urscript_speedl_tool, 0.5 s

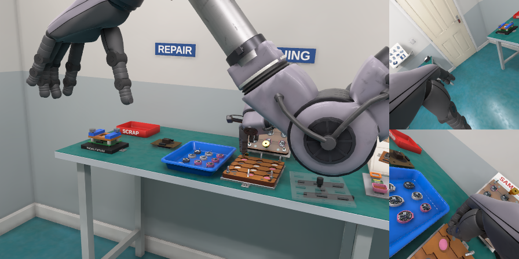R 194 371 1159, 0 99 10, 5 -10 99, 0, tips 15 39 125, 21 52 126, 5 54 125, -11 40 64, -27 38 57. L -145 73 475, 0 100 0, 91 0 -41, 96, tips 15 12 123, 26 -105 124, 5 -106 125, -16 -106 122, -40 -102 103. Base. Camera 421, 1 25 97, 100 -4 0

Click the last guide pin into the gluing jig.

speedl(in_tool([-0.002, -0.007, 0.018, 0.00, 0.00, 0.01]), a=5) # right
rq_move(255) # right
set_thumb([0.000, 0.000, 0.000]) # right
set_index([0.000, 0.000, 0.000]) # right
set_middle([0.000, 0.000, 0.000]) # right
set_ring([0.000, 0.000, 0.000]) # right
set_little([0.000, 0.000, 0.000]) # right
speedl(in_tool([0.000, 0.000, 0.000, 0.00, 0.00, 0.00]), a=5) # left
rq_move(0) # left
set_thumb([0.000, 0.000, 0.000]) # left
set_index([0.000, 0.000, 0.000]) # left
set_middle([0.000, 0.000, 0.000]) # left
set_ring([0.000, 0.000, 0.000]) # left
set_little([0.000, 0.000, 0.000]) # left
set_base([0.000, 0.000, 0.000])
